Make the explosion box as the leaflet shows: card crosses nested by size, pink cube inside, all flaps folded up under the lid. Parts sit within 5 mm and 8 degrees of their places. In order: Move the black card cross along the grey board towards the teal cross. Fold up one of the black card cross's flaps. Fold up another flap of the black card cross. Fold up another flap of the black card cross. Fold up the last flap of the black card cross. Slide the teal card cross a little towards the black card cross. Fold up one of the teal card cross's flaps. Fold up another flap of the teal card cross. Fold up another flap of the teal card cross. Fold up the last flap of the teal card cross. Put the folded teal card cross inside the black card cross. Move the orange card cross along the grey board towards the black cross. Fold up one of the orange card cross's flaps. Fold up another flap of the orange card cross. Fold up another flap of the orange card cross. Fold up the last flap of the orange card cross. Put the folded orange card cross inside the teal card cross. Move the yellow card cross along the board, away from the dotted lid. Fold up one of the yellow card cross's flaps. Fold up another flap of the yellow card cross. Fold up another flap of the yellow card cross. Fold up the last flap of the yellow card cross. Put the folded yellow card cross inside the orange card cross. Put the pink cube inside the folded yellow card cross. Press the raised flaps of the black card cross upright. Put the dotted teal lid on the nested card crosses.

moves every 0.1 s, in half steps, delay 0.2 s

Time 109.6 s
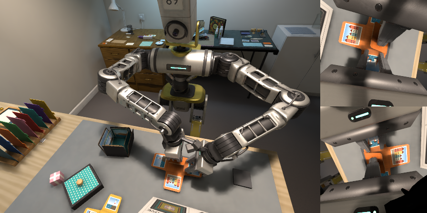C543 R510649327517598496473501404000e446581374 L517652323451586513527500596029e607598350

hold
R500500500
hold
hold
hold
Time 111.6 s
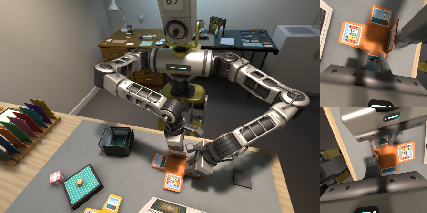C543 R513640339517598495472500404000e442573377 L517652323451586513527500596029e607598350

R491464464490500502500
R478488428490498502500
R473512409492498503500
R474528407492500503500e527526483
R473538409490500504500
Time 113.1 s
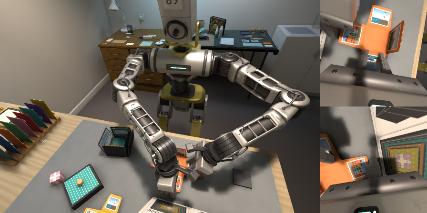C543 R502655298511595471475475407000e456588372 L517652323451586513527500596029e607597350

R503484508
R505474509
R506466511505500498500
R508462516512500496500
R510462522518498494500
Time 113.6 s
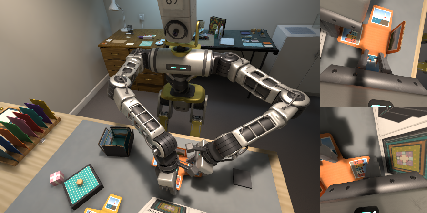C543 R502650300510595471474474407000e453584372 L517652324451586514527500596029e607597350

R512466529522498494500
R511470535525500493500
R514480545525500493500
R515492552520500493500e488490504
R516506555512500496500
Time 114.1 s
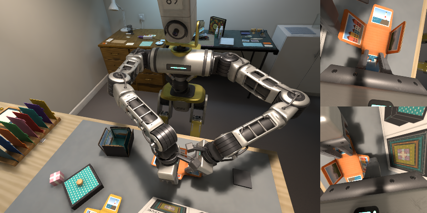C543 R505640308516598490474495404000e454582372 L517652324451586514527500596029e607597350

R514514549
R512520544
R512526540
R508532532
R507534525
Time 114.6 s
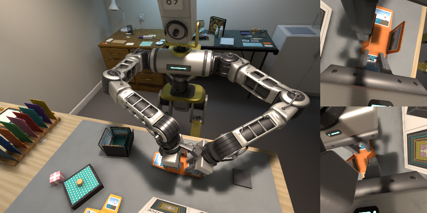C543 R508643320517598495474500404000e448581374 L517652324451586514527500596029e607598350

R504532517e496506500
R504528510
R502516505
hold
hold
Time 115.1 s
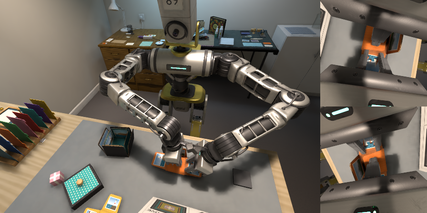C543 R510651326517598495474500404000e446583374 L517652324451586514527500596029e607598350

hold
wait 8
R497484492
R495468485
R494462478
R492468473
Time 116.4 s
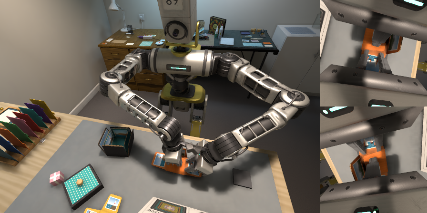C543 R509649325517598495473500404000e447581374 L517652324451586514527500596029e607598350

R491474466
R488478460 L500506500501500498496
R486484455 L500490500499500497500
R483490454 L503468499496500498500
R469496465e512502496 L508440497
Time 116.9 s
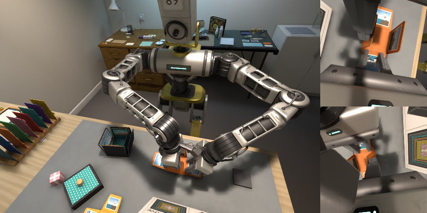C543 R507641316517598496474500404000e452581373 L517652324452587514527500596025e607597350

R451500484 L511426500496500498500
R430500506 L499432523496502498500
R418502531500502500500 L486448548496502498500e507466505
R426510553e405486536 L480478559
R442522571e409486542 L479506554498500499500e498494499
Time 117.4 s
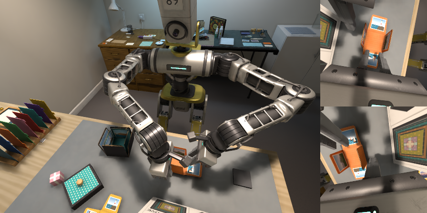C543 R494640312517598496474500404000e443581376 L517637327453588511528503596025e609590351

R456532579e416494545 L485526531498500499500
R461540581502502501500e427504545 L494534508498502499482
R471540568e445506538 L500520500496502500500
R482540549e466508525 L501508503493500501483
R489538526 L502502505488500504500
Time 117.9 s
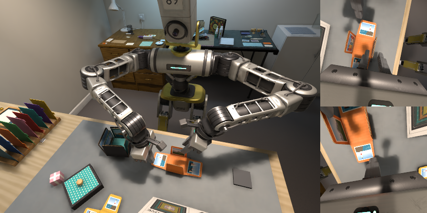C543 R479649332517598495472500404000e422580387 L514640335454588509529506596005e609590351

R499530508 L501502507484500506500
R512518498 L502500505490500504500
R522504494500502500500 L501500503
R516492494
R510482496
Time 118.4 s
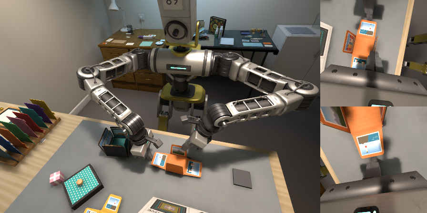C543 R480655335516599495471500404000e421583387 L514640337451587501528515595001e611590352

R510474498
R512468496 L495500502499502502500
R517464496
R524462495
R532464492
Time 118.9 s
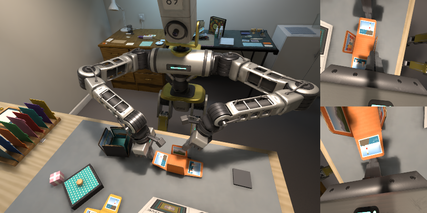C543 R481649335516599495471500404000e422580386 L515640337452588500528515595001e611590352

R538468488
R546476484e537486479
R552486485499498497500e540490478
R553498483495500485500e521508485
R551508482492500473500
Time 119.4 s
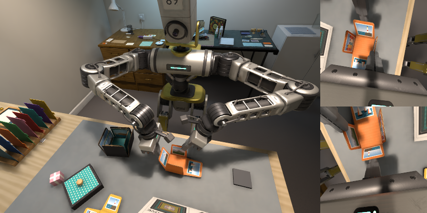C543 R491641332517598495471500404000e430576382 L514640337452587500528515595001e611590352

R546520484490500468500
R542528487490500468500 L500500500
R534532491490500468500
R525532493489500469500
R515528495493500480500
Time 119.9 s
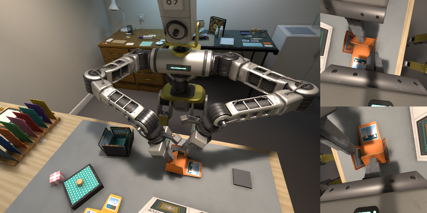C543 R505647328543589488472501404000e428587382 L514640337451587500528515595001e611590352

R510520498
R505512498
hold
hold
hold
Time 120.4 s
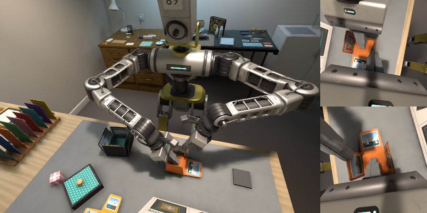C543 R507651327551585485472500404000e426593382 L514640337451587500528515595001e611590352

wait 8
R493490501502500505500
R485478505504500512500e505464498
R478470506506500522500e510450498
R472470510508500527500
R465474511509500530500
R460478512509500530500
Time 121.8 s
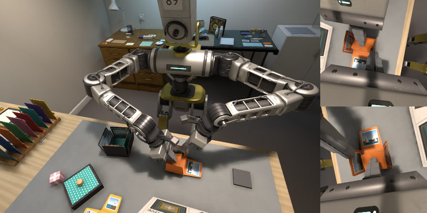C543 R504646328541590488472500404000e428584382 L514640337451587500528515595001e611590352

R459484511510500528500
R460490512508500523526 L500500500500500500513
R475488509500500511500
R490480504494500498500
R496472500490500492500 L500500500
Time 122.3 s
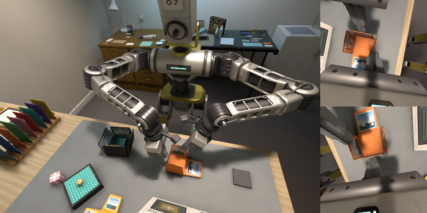C543 R493641331518598494472499404026e430577382 L514640337451587500528515595014e611590352

R497466501491500490500
R509466510491498490500e482482516 L505500498
R523470518491498490500 L510500498
R537482526491500490500 L519494495500498494500
R546496530491500490500 L528488490501498487500
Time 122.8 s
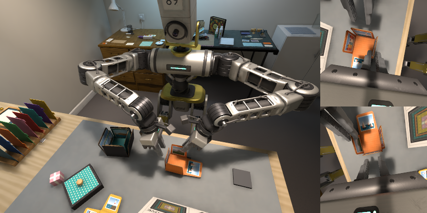C543 R494634333526596487472495404026e424574386 L515640336451587500528515595014e612590353

R548508531491500490500 L540490478503500484500
R543514527491498490500 L548500468504500484500
R526524515491498490500 L548518457503498484500
R510532502490500492500 L545534449503500484500
R502530496491500490500 L540542445503500484500
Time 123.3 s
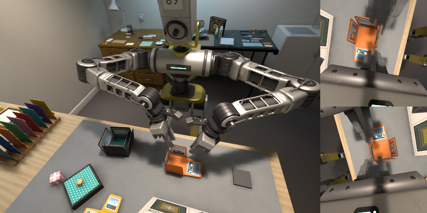C543 R505634340535591479472489405026e423575387 L525639331462592502529510595014e614589354

R499524497491500490482 L540542447502498486486
R498514499 L531542461502498486500e486502492
R500504500498500499493e499496502 L518544477503500484500
L506536490501500483500
L501526498500500485500
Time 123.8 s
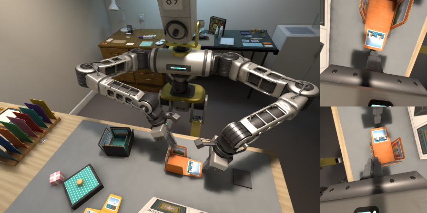C543 R505640340541587473471485406001e420578388 L534650319475597504529503596000e610590351

L488514504501498492500
L480506507
L484494506500500500500
L492482503
L492472503
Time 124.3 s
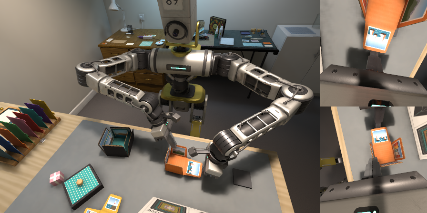C543 R505640340540587473471485406001e421578388 L533655319484599505529500596000e605591349

L490468504
L484464506
L477462508
L470464509
L462468512
